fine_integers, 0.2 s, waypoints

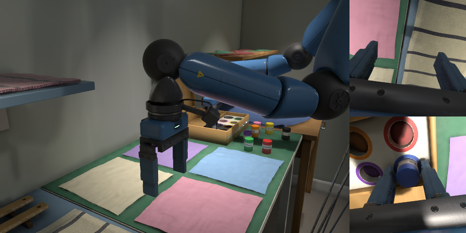R 596 -159 70, -1 0 -100, 0 100 0, 44. L 412 485 166, 0 0 -100, 0 100 0, 94. Base. Camera 146 886 426, 50 -82 -27, -85 -52 -1
59584,-15912,6991,22,-31366,-10,4391,41184,48515,16616,1,-31409,2,9400,0,0,0

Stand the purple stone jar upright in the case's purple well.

59333,-15954,8508,22,-31360,-9,4391,41170,48521,16618,0,-31413,1,9400,-6,-2,1
